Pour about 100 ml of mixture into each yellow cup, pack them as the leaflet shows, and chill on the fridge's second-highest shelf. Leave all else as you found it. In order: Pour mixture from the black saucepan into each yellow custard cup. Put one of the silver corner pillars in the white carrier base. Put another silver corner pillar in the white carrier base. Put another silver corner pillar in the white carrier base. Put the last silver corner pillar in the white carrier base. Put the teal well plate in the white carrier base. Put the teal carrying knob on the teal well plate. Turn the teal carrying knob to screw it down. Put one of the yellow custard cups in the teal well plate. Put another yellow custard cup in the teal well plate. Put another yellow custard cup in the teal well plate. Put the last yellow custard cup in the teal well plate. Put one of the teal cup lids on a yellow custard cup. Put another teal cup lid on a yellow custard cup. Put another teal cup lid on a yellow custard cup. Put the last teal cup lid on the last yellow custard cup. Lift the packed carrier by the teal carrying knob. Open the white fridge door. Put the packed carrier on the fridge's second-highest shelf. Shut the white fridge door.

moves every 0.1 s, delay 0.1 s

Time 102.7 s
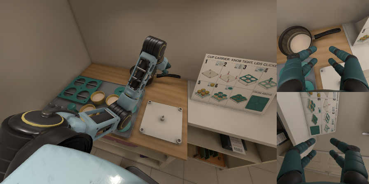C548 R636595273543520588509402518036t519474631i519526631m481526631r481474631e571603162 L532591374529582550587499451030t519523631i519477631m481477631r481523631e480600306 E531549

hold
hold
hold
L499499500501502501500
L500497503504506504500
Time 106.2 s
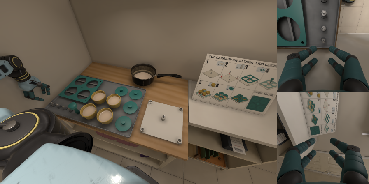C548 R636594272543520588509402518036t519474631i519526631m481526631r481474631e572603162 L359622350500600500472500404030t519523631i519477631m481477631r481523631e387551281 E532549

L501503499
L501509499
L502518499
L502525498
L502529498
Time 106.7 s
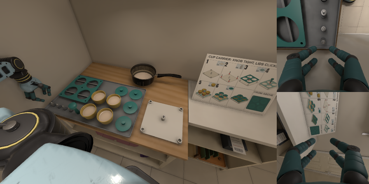C548 R636594272543520588509402518036t519474631i519526631m481526631r481474631e572603163 L359625350500600500472500404030t519523631i519477631m481477631r481523631e387552281 E532549

L501530498
L501526499
L501521499
L501513499
hold
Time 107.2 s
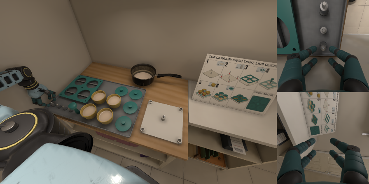C548 R636594272543520588509402518036t519474631i519526631m481526631r481474631e572603162 L359638349500600500472500404030t519523631i519477631m481477631r481523631e388554285 E532549

hold
Lt500495500i500505500m500505500r500495500
hold
Lt500495500i500505500m500505500r500495500
L500500499t500495500i500505500m500505500r500495500
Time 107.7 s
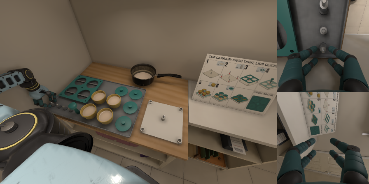C548 R636594272543520588509402518036t519474631i519526631m481526631r481474631e572603163 L359639350500600500472500404022t519519631i519481631m481481631r481519631e388554285 E532549

Lt500495500i500505500m500505500r500495500
Lt500495500i500505500m500505500r500495500
L501499500t500495500i500505500m500505500r500495500
Lt500499500i500501500m500505500r500495500
Lm500505500r500495500
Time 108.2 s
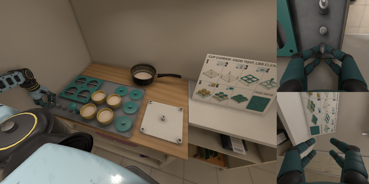C548 R636594272543520588509402518036t519474631i519526631m481526631r481474631e572603163 L359639350500600500472500404012t519513632i519485632m481487631r481513631e388554285 E532549

Lt500501499i500500499m500505500r500495500
Lm500505500r500495500
Lm500505500r500495500
Lt500492497i500512496m500510495r500490495
Lt500484494i500524490m500520488r500480488
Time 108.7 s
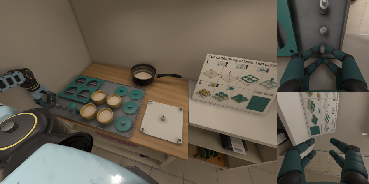C548 R636594272543520588509402518036t519474631i519526631m481526631r481474631e572603162 L359639350500600500472500404014t519515631i519485631m481493631r481507631e388554285 E532549

Lt500479489i500531482m500528480r500472480
Lt500480490i500530483
hold
Lm500526482r500474482
Li500530482
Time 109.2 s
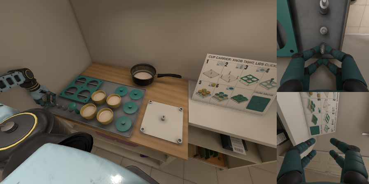C548 R636594272543520588509402518036t519474631i519526631m481526631r481474631e572603162 L359639350500600500472500404008t519512630i519487631m481495630r481505630e388554285 E532549

hold
hold
hold
L501499499
L502499499
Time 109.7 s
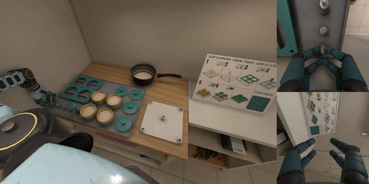C548 R636594272543520588509402518036t519474631i519526631m481526631r481474631e572603162 L359639350500600500472500404008t519512630i519487631m481495630r481505630e388554285 E532549

hold
L502499499
hold
hold
L501494499
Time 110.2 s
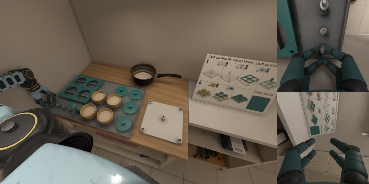C548 R636594272543520588509402518036t519474631i519526631m481526631r481474631e572603162 L360639350500600500472500404008t519512630i519487631m481495630r481505630e388554285 E532549

L501488499
L501476500
L502466501
L510459507500500499500
L521457514
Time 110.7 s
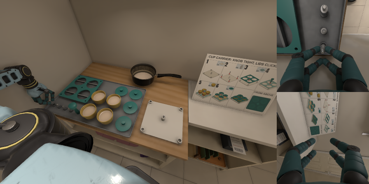C548 R636594272543520588509402518036t519474631i519526631m481526631r481474631e572603163 L360631350500600500472500404008t519512630i519487631m481495630r481505630e387552282 E532549

L534460519
L544466520500501500500
L555475515500504500500
L563484508500506500500e499501499
L568491501500507500500
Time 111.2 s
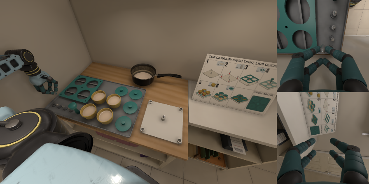C548 R636594272543520588509402518036t519474631i519526631m481526631r481474631e572603162 L376616357500600500469500405008t519512630i519487631m481495630r481505630e387549282 E532549

L570496497500508499500
L571499495499509499500
L571501494499509499500
L572501493499509499500
L571501493500509499500
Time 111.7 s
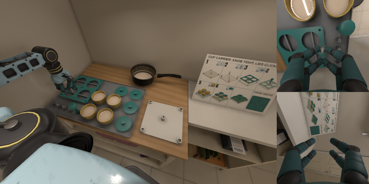C548 R636595272543520588509402518036t519474631i519526631m481526631r481474631e572603163 L405615357499600500458500409008t519512630i519487631m481495630r481505630e388549284 E532549

L571500493500509499500
L571500493500509499500
L571501493499509499500
L571501493499509499500
L571501493500509499500
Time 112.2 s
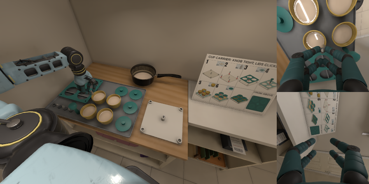C548 R636595272543520588509402518036t519474631i519526631m481526631r481474631e572603163 L432616354499600500448500415008t519512630i519487631m481495630r481505630e390550292 E532549

L571501493500509499500
L570501493500509499500
L570500493500509499500
L570500493500509499500
L570500493500509499500e540505541
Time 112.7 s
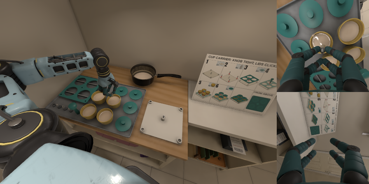C548 R636595272543520588509402518036t519474631i519526631m481526631r481474631e572603162 L465616352499600500436499423008t519512630i519487631m481495630r481505630e404554312 E532549

L570500493500509499500
L569500493500509499500
L569500493500509499500
L569500493501509499500
L569500493501509499500t500482492i500531481
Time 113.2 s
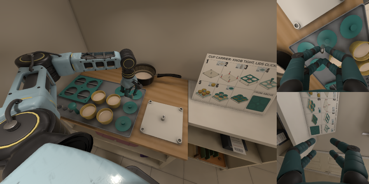C548 R636594272543520588509402518036t519474631i519526631m481526631r481474631e571603162 L492616350499600499427499431008t519512630i519487631m481495630r481505630e420555325 E532549

L569501493501509499500
L570501494500509499500
L570501494501509499500e566500509
L570500494501509499500
L569501494501508499500
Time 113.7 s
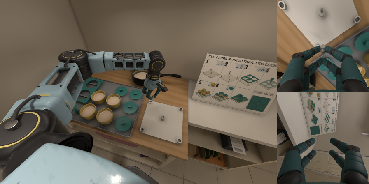C548 R636594272543520588509402518036t519474631i519526631m481526631r481474631e571603162 L525617347499600499418499443008t519512630i519487631m481495630r481505630e453557334 E532549

L567504494501508499500
L564509495501507498500
L558516496501505498500
L551521497501503498500
L542525498501502499500
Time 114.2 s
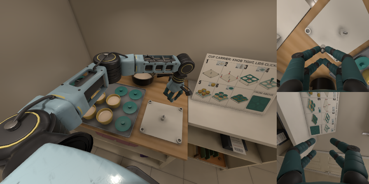C548 R636595272543520588509402518036t519474631i519526631m481526631r481474631e571603162 L550620345499600499413499451008t519512630i519487630m481495630r481505630e476559330 E532549

L535525499
L525521500
L516515501
L507508501
hold
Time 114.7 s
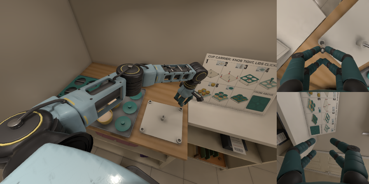C548 R636595272543520588509402518036t519474631i519526631m481526631r481474631e571603162 L565629344499600499412499452008t519512630i519487630m481495630r481505630e493563320 E532549

hold
hold
hold
hold
hold
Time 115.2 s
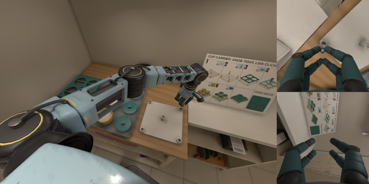C548 R636595272543520588509402518036t519474631i519526631m481526631r481474631e571603162 L566630345500600500412500452008t519512630i519487630m481495630r481505630e494564319 E532549

L497499500
L496500500
hold
hold
hold
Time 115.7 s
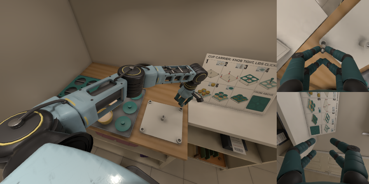C548 R636595272543520588509402518036t519474631i519526631m481526631r481474631e571603162 L565630345500600500412500452008t519512630i519487630m481495630r481505630e494564319 E532549

L498503499
L498507498
L498512497
L499514497
L499513498
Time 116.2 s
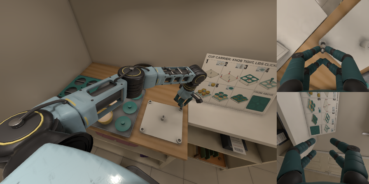C548 R636595272543520588509402518036t519474631i519526631m481526631r481474631e571603162 L565633344500600500412500452008t519512630i519487630m481495630r481505630e494566319 E532549

L499510499
L498506500
hold
hold
hold
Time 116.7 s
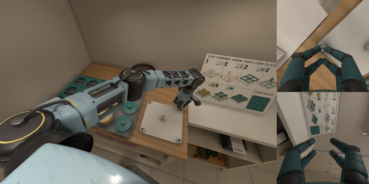C548 R636595272543520588509402518036t519474631i519526631m481526631r481474631e571603162 L565637344500600500412500452008t519512630i519487630m481495630r481505630e495567318 E532549

L499501499
L499503499t500486494i500524487m500520487r500479487
L499504499t500495498i500509496m500507496r500493496
L499504500t500501500i500499500m500499500r500501500
Lt500503500i500497500m500497500r500503500
